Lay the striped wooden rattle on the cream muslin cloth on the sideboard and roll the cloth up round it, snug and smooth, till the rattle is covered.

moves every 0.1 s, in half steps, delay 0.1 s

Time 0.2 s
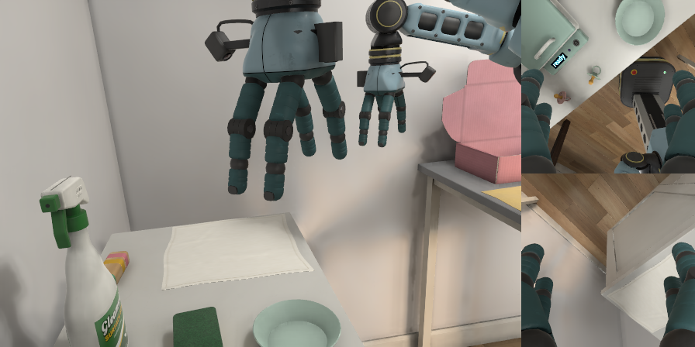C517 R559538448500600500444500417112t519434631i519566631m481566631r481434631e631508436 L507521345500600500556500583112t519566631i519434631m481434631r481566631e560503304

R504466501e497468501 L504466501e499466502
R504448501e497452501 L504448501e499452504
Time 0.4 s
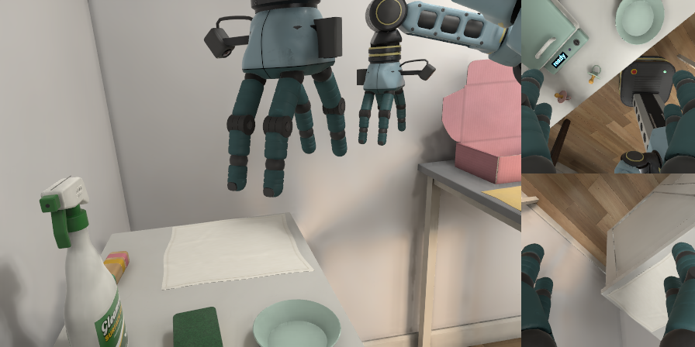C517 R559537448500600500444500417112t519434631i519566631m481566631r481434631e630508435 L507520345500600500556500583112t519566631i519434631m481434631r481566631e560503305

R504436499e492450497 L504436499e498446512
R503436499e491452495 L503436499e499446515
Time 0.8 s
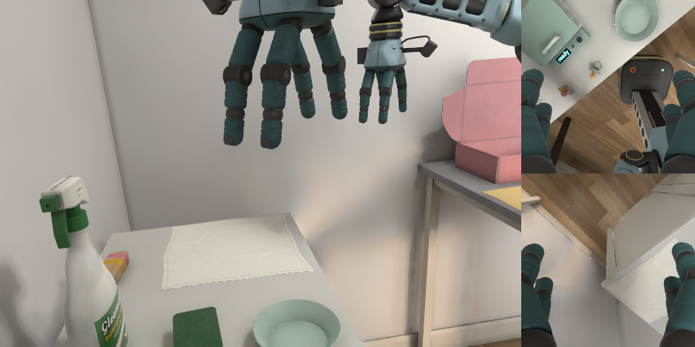C517 R559526448500600500444500417112t519434631i519566631m481566631r481434631e630499435 L507509345500600500556500583112t519566631i519434631m481434631r481566631e560494305

R504448501e496452499 L504446501e499450504
R504448501e497450501 L504448499e497450501
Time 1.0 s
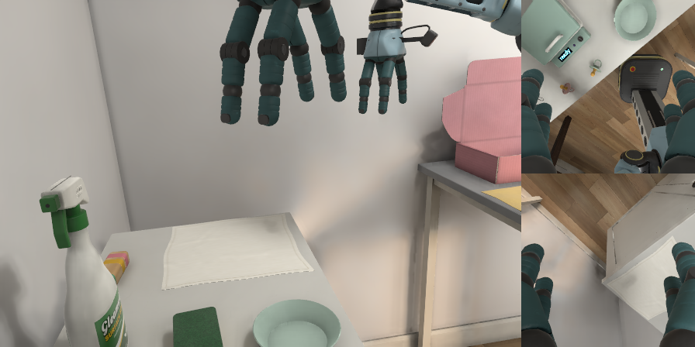C517 R559522448500600500444500417112t519434631i519566631m481566631r481434631e630495435 L507505345500600500556500583112t519566631i519434631m481434631r481566631e560489306

R504452499e499450502 L504450499e496452499
R503462499e504450506 L503462499e495452490
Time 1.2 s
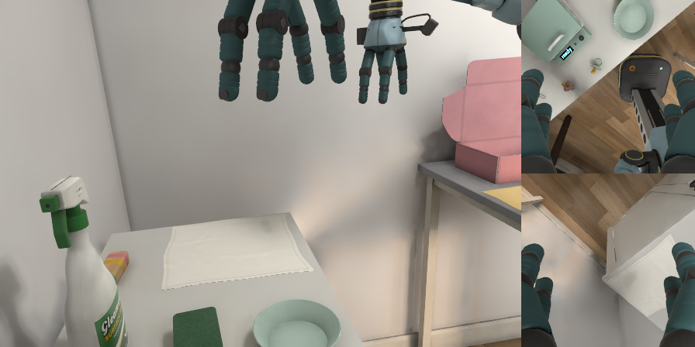C517 R559517448500600500444500417112t519434631i519566631m481566631r481434631e630490435 L507500345500600500556500583112t519566631i519434631m481434631r481566631e560485306

R503478499 L502478501
hold
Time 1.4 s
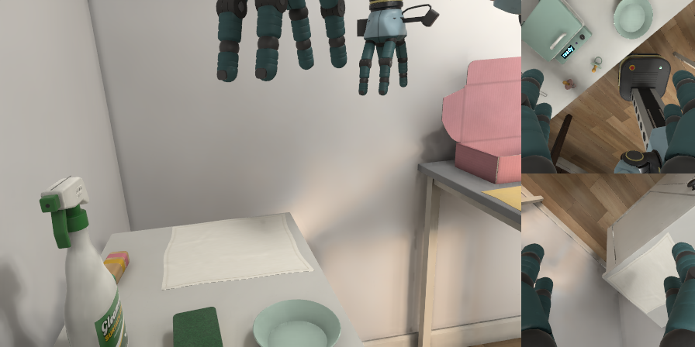C517 R559514448500600500444500417112t519434631i519566631m481566631r481434631e630485435 L507497345500600500556500583112t519566631i519434631m481434631r481566631e560480305

hold
hold
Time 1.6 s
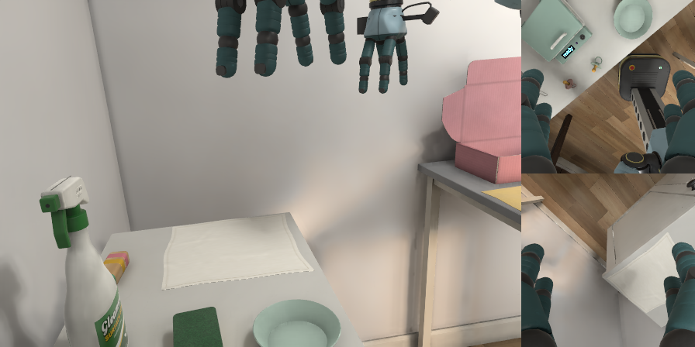C517 R559514448500600500444500417112t519434631i519566631m481566631r481434631e631483436 L507497345500600500556500583112t519566631i519434631m481434631r481566631e560478304

hold
hold
B502500500
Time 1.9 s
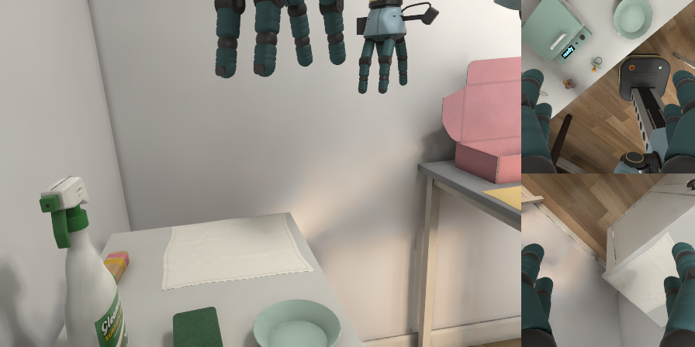C517 R559514448500600500444500417112t519434631i519566631m481566631r481434631e631483436 L507497345500600500556500583112t519566631i519434631m481434631r481566631e560478304

B507498501
B516496502
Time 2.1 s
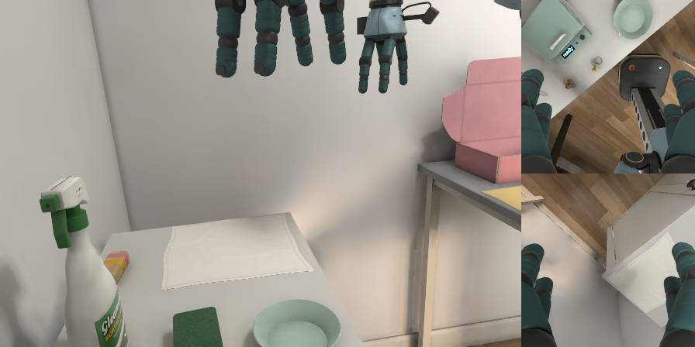C517 R559513448500600500444500417112t519434631i519566631m481566631r481434631e631483436 L507496345500600500556500583112t519566631i519434631m481434631r481566631e560478304

B526495502
L498500506 B535493503
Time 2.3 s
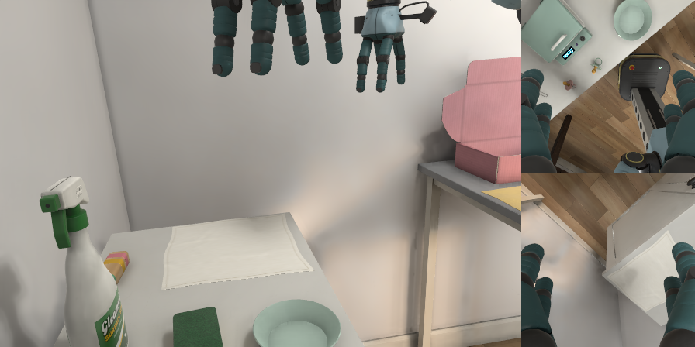C517 R557513449500600501444500417112t519434631i519566631m481566631r481434631e628484438 L505496346500600500556500583112t519566631i519434631m481434631r481566631e558478307

B542492503
B547490504
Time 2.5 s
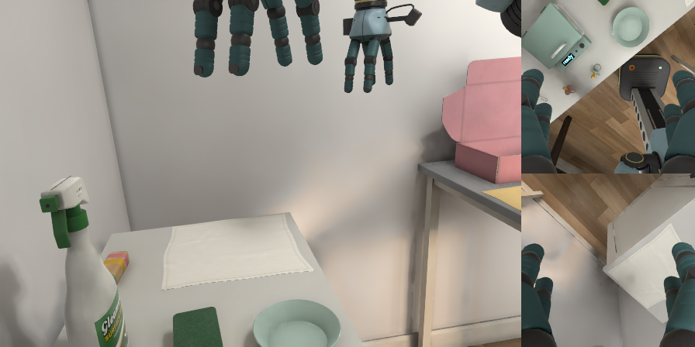C517 R552513455500600500444500417112t519434631i519566631m481566631r481434631e623484443 L500496352500600500556500583112t519566631i519434631m481434631r481566631e553479312

B551490505
B554489505
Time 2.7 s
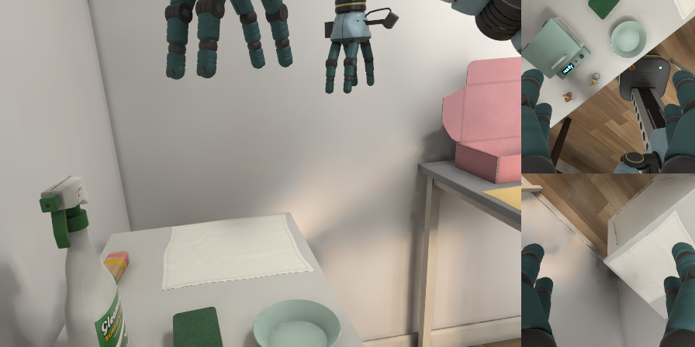C517 R544514462500600500445500417112t519434631i519566631m481566631r481434631e615484450 L492497358500600500556500583112t519566631i519434631m481434631r481566631e546479318

B556489505
B555488505
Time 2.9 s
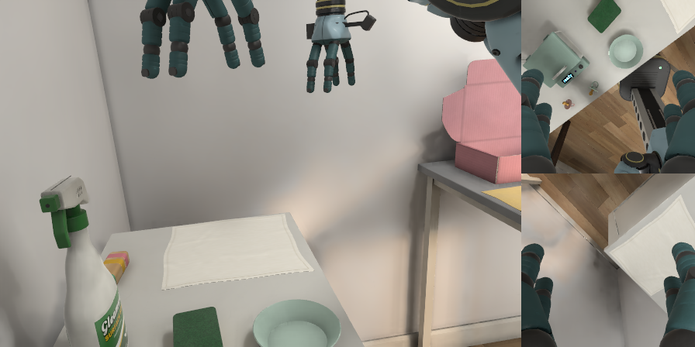C517 R535513469500600500445500416112t519434631i519566631m481566631r481434631e606483458 L485496365500600500555500584112t519566631i519434631m481434631r481566631e538478325

B553489505
B549490504
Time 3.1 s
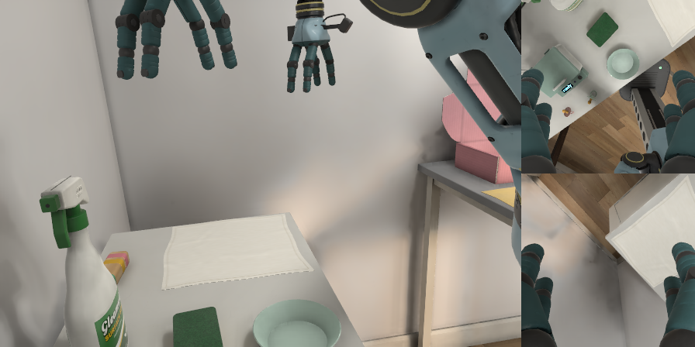C517 R525514477500600500446500416112t519434631i519566631m481566631r481434631e597483466 L476497373500600500554500584112t519566631i519434631m481434631r481566631e530478333

B544491504
B537492503
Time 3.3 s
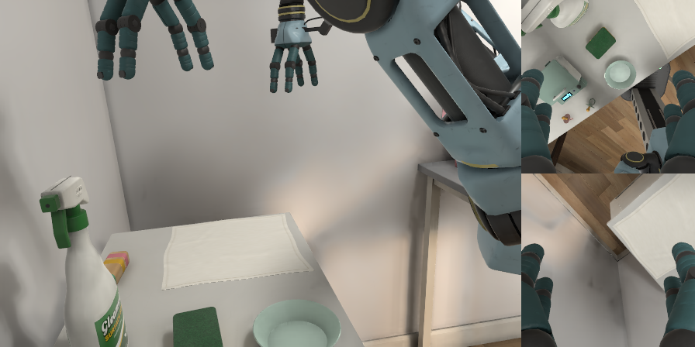C517 R517514485500600500446500416112t519434631i519566631m481566631r481434631e589483474 L468496380500600500554500584112t519566631i519434631m481434631r481566631e523478340

B530494503
B521496502
